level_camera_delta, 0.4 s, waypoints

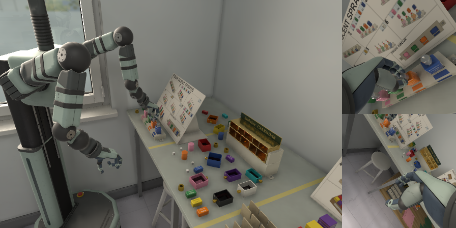R -231 608 703, 0 100 0, 82 1 57, 48, tips 13 9 105, 20 69 105, 6 70 105, -8 33 55. L -89 627 1159, -1 100 0, -81 0 -59, 12, tips 13 -26 104, 21 -52 106, 5 -49 105, -9 -36 47. Base. Camera 708, 1 46 89, 100 -2 0

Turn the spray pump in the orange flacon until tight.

R500500501500500500501t500500500i500499500m500500500r500500500 L501501501499578500488t501487495i498509497m500503498r500501500 B500500500
